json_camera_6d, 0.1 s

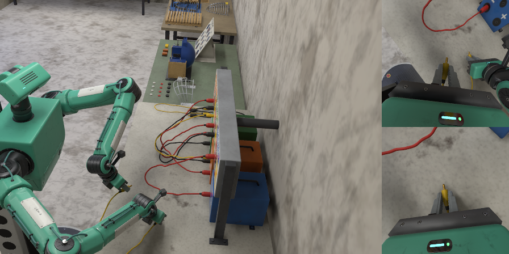R -141 401 1596, 21 48 85, 84 35 -40, 15. L -277 256 1552, 34 54 77, 67 43 -60, 14. Base. Camera 1287, 7 -81 -58
{"right": {"position": [-0.141, 0.401, 1.596], "rotation": [0.494, -0.804, 0.330, 0.844, 0.352, -0.405], "gripper": 0.015}, "left": {"position": [-0.277, 0.256, 1.552], "rotation": [0.657, -0.721, 0.218, 0.671, 0.429, -0.605], "gripper": 0.014}, "base": [0.000, 0.000, 0.000]}

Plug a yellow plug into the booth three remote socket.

{"right": {"position": [-0.141, 0.362, 1.568], "rotation": [0.514, -0.796, 0.321, 0.830, 0.365, -0.423], "gripper": 0.000}, "left": {"position": [-0.260, 0.221, 1.534], "rotation": [0.711, -0.682, 0.173, 0.604, 0.465, -0.647], "gripper": 0.000}, "base": [0.000, 0.000, 0.000]}
